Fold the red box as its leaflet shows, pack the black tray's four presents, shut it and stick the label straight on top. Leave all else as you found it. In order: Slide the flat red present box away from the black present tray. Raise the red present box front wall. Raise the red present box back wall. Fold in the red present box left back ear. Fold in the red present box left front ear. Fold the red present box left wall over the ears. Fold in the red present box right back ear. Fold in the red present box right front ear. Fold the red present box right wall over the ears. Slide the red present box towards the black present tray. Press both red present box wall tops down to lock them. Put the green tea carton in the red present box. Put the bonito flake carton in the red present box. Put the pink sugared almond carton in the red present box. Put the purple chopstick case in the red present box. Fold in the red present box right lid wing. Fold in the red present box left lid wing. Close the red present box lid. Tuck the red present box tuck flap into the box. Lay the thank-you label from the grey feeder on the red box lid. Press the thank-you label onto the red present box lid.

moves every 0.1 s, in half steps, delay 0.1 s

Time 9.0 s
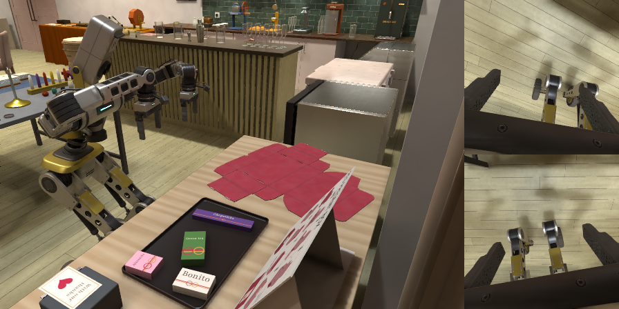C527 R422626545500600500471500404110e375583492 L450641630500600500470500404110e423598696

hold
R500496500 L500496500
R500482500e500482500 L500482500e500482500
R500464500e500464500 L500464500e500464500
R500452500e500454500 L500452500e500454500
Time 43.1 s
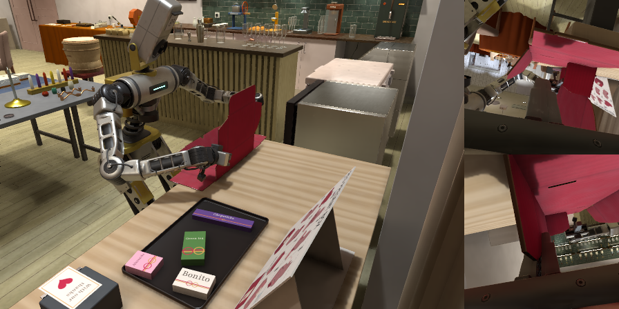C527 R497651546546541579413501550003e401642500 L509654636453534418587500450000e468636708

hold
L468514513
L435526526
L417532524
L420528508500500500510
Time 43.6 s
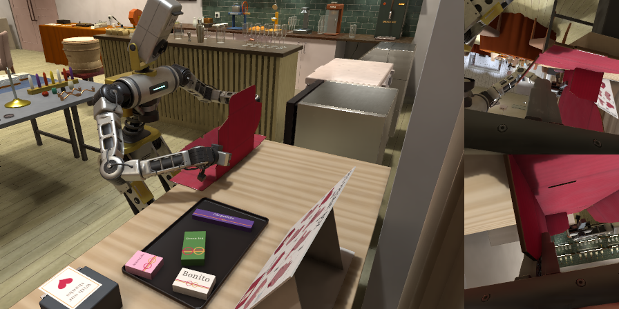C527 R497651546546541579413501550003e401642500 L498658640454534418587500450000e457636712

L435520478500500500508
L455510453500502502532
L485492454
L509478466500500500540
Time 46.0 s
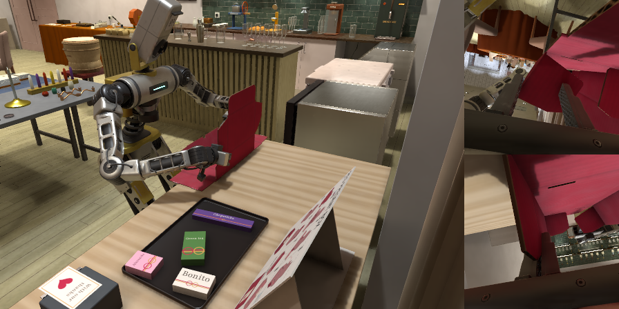C527 R497651545546541579413502550003e400642500 L495655623454535419587500450041e462638709

L558504585514500492500
L558512585524500487489
L560518585530502483500
L558524581530502483490
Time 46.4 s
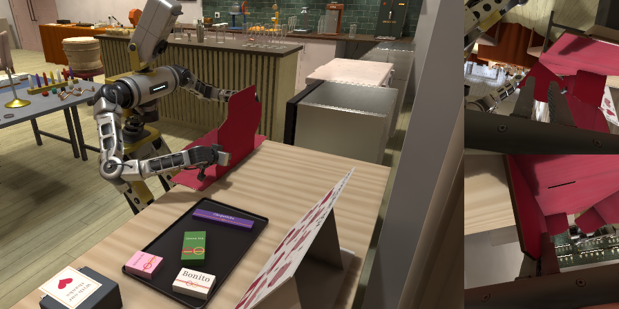C527 R497651545546541579413502550003e400642500 L506656639456547423587500451019e466630713

L548542569530500483500
L535560553532500483491
L521570537528500483500
L513568524524500485500
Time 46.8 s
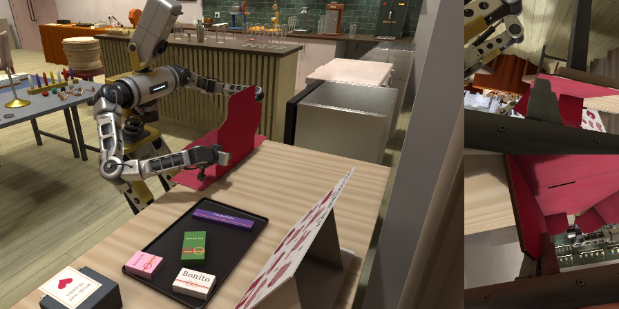C527 R497651545546541579413502550003e401642500 L515668654464569437587500450000e468625714

L504544512
L502516502
hold
hold
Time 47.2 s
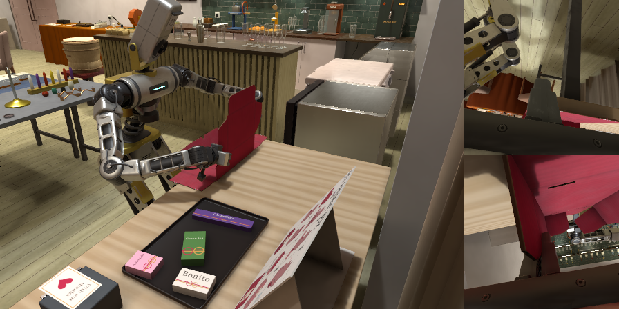C527 R497651545546541579413502550003e401642500 L516674655466574442587500450000e468626714

hold
L502500500
L496502484502500500500
L483504458502500498500
L481496452
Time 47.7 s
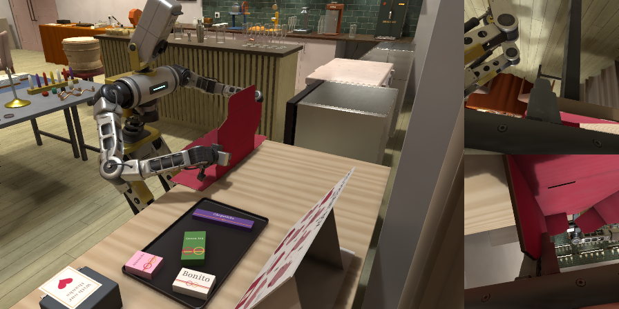C527 R497651545546541579413502550003e401642500 L514674651467575442587500450000e468627713

L491480472
L502458486500502500500
L502438486498506498500
L495422470494508494500
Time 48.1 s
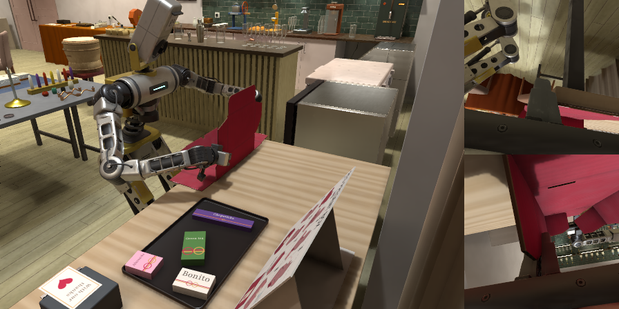C527 R497651545546541578414502550003e400642500 L513666647467575443586499449000e469624714

L487414450488510494500
L474418441484514494530
L461430445478516495500
L447442445474516497540
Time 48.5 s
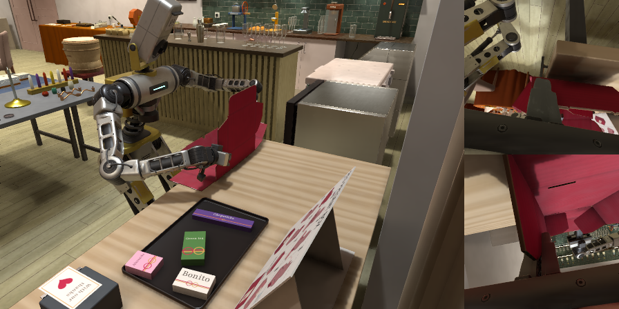C527 R497651545547541578414502551003e400642500 L510651638465572439581491442017e471623713

L443454447474516497532
L441468445474516495540
L437486444474516495535
L449496455478512497500
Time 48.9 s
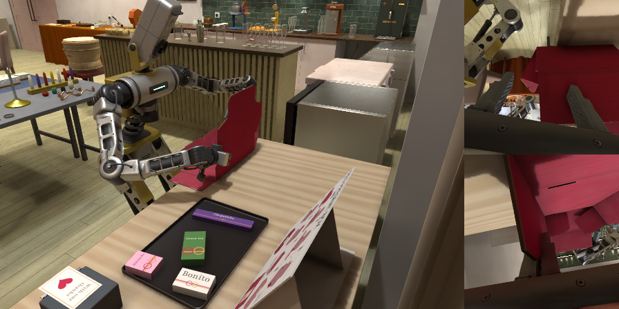C527 R496652545546542578413502550003e400642500 L496642625460559430573474436098e468629712

L475500479
hold
hold
L476502499500498500510
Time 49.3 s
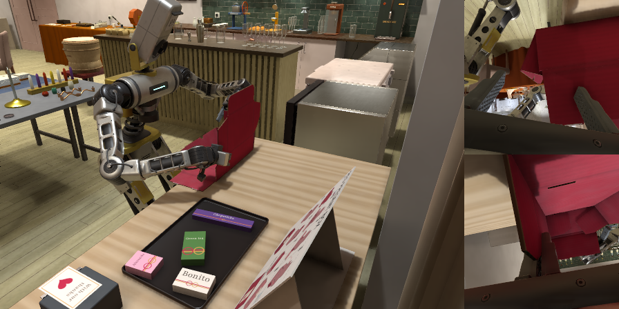C527 R496652545545542579413502549003e401642500 L492642622459556428571470436097e467632711

L452504493
L447504473492500498500
L459504455486504496500
L473510455486508494500
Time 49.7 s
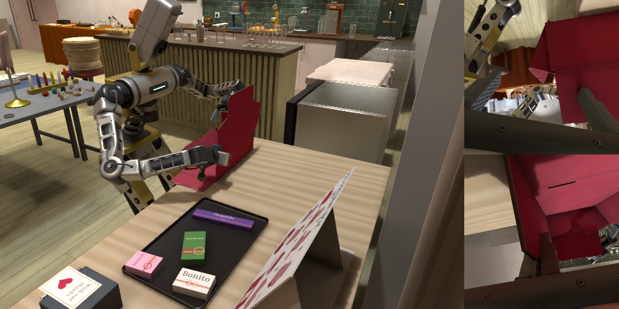C527 R496651545545541579413502549003e401642500 L483643617460553425571466438107e461636711

L487514466488510492493
L505512476490510490500
L519508480492510486480
L530504481490512482500
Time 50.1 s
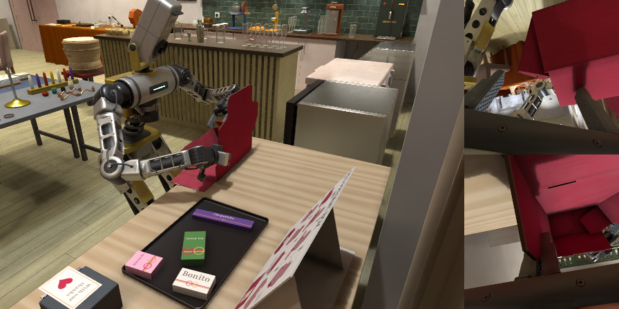C527 R496652545545542579413502549003e401642500 L483644612459550424565457437088e464639708

L534504481489516480490
L534504481489516480500
L530504483493512480492
L513510480516502486500
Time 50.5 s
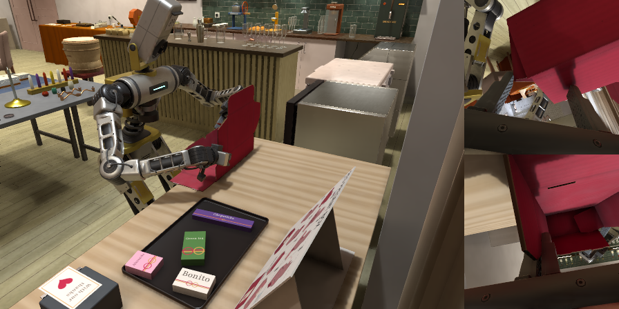C527 R497652545546542578413502550003e401642500 L489645608458551425549443434068e470640703

L497516476540490493493
L489522474552478499500
L487528478554472503513
L490526494536486497500
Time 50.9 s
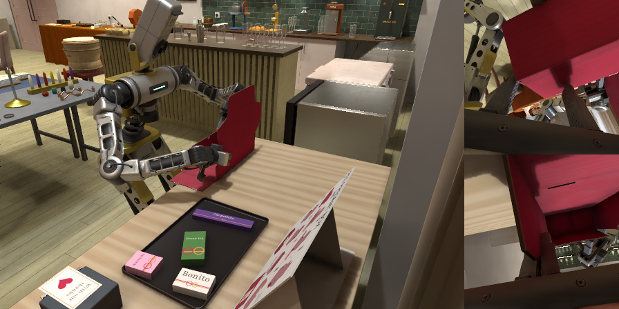C527 R497652545546542578413502550003e401642500 L487649603468574441557465426061e481635698

L494518510514506488529
L501516520501526476500
L509518524497540468531
L516516520495548464500
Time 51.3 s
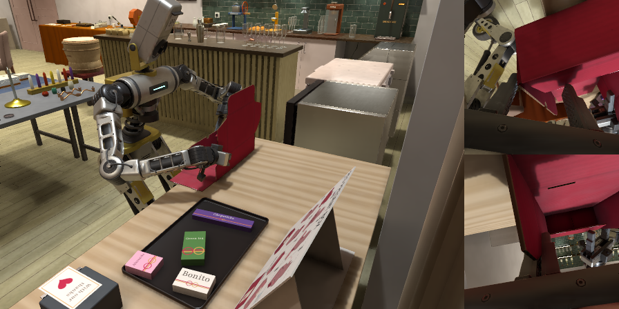C527 R497652545546542578413502550003e401642500 L487652606472581449539461417084e482633699

L522512513495550464506
L526508505497552464500
L530504499499552466491
L532500491499556466500
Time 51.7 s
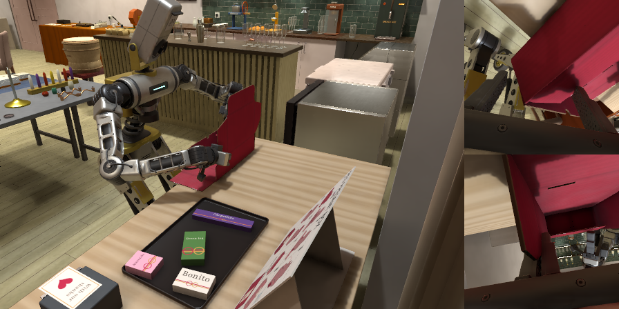C527 R497652545546542578413502550003e401642500 L492654608476587456494454411092e485632696

L532500485501558464474
L522504483513546468500
L510510488525528473483
L504518492531514477500e541480449
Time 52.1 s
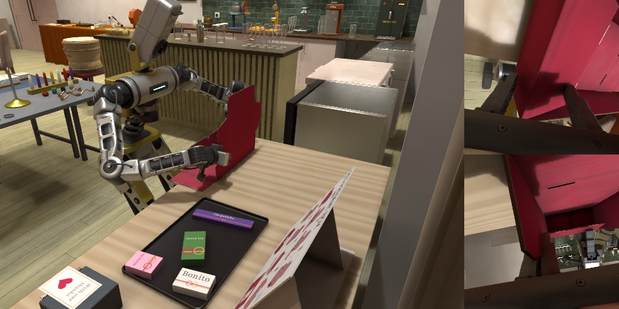C527 R497652545546542578413502550003e400642500 L497654606485595472456468416052e493633685

L504522496533504479491e541466457
L504524502532500481500e533468465
L502526502524498485490e521480471
L502530506516498490500e510490486
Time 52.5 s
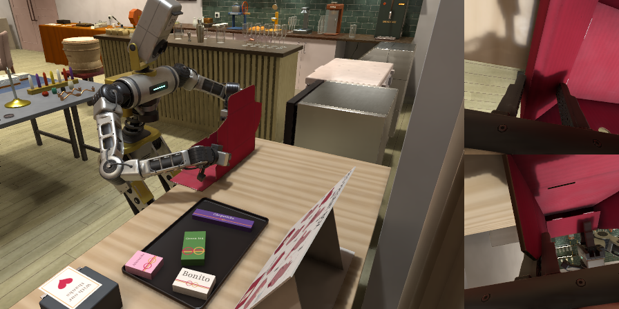C527 R497652545546542578413502550003e400642500 L498657606497600493451493413038e500626678

L500532502510498496490e506492496
L500528504504500500493e502490506
L496524502500500502490e498496512
L498520506498498502488
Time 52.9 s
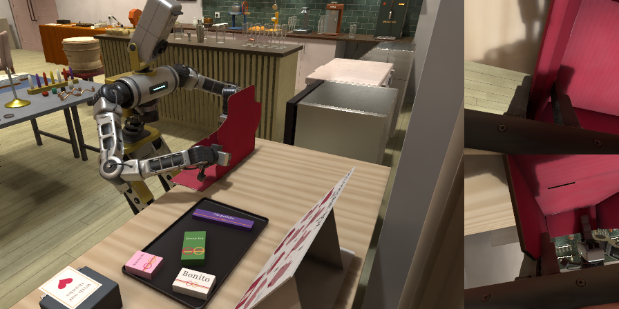C527 R497652545546542578413502550003e400642500 L498662607501600500451500413029e501624677

L500512508500498502471
L500512508
L500512508
L500512508506498498500
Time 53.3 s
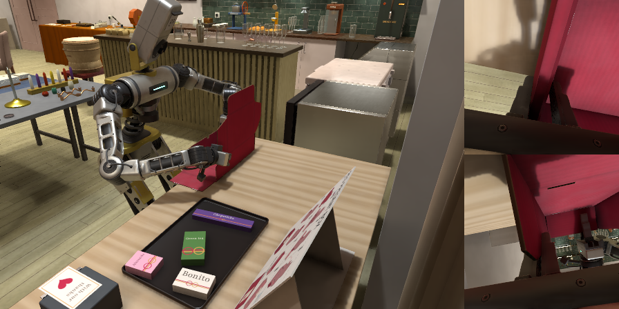C527 R497652545546542578413502550003e400642500 L498662608500600498451498413024e501624679

L500514508508498496500e504494496
Le504494496
L500514508508498498500
hold
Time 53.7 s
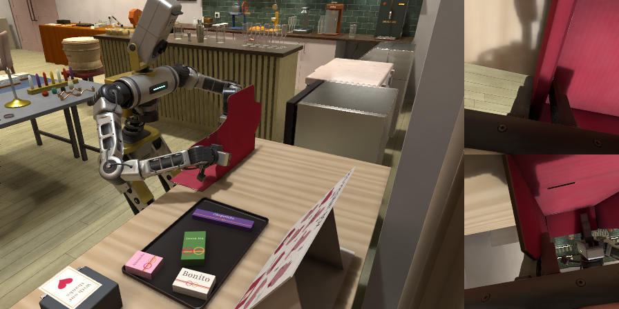C527 R497652545546542578413502550003e401642500 L498662608501600498451499413023e501622679

hold
R500514504500500502521
hold
hold
hold
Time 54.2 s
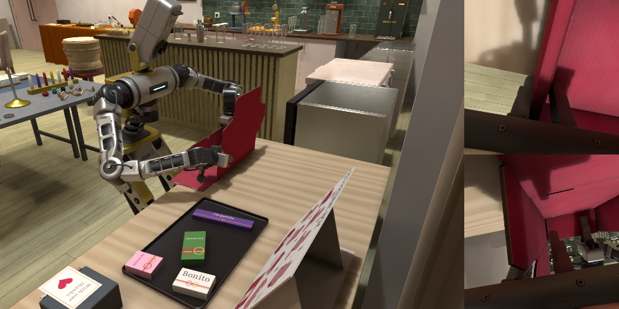C527 R496653545546542578413502550024e400642500 L498662608501600499451499413023e501622679

R492496484502502500500
R477492455504504500500
R460492427506508498500
R452496413508510498500
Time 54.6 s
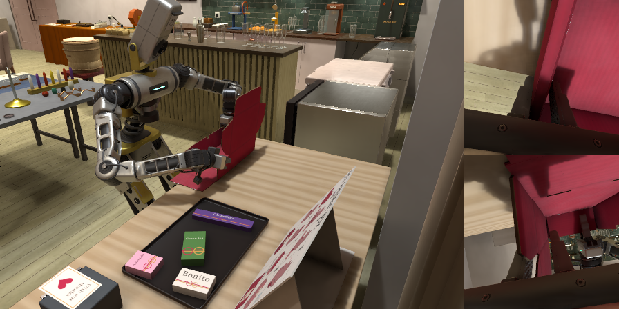C527 R490652534550539577416501554024e394641498 L498662608501600499451499413023e501622679

R450504415510510496500
R456514421508510496500
R482518430502522502488
R524514437492544512500
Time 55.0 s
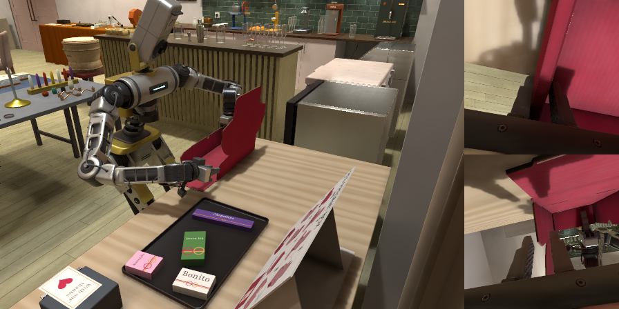C527 R484654518560537571424499565012e382640496 L498662608501600499451500413022e501622679

R547510461488558516487
R544506495486558516500
R533504529490546512500
R531498551494524504500
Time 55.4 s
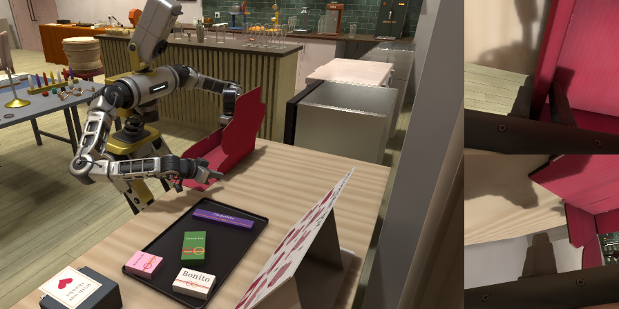C527 R492655517576548544450499587000e379636493 L498662608501600499451500413022e501622679

R509500558500504498500
R467504553504492492500
R439510552508480490500
R443514559508464490500 L500514506
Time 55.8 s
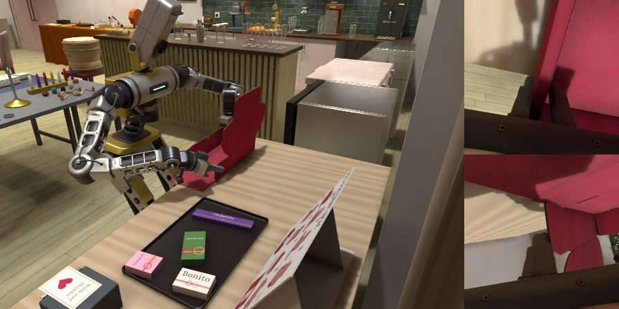C527 R487656529576544547447500585000e374637494 L498662608501600499451500413022e501622679

R466512567508454492500
R488506572506450494500
R504502576504456496500
R510500580502472498500
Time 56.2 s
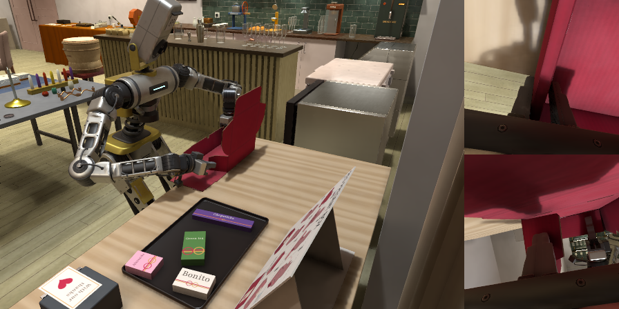C527 R483657546557538573421500561000e379642497 L498662608501600499451500413022e501622679

R518500574502490498500
R533500555504508498500
R547500535506520496500
R552500519506528496500
